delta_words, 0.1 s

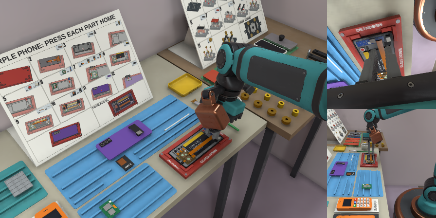R 140 669 629, -19 97 -17, 68 0 -73, 15. Camera 702, 0 68 73, 100 0 0

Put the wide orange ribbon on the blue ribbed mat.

R down 8
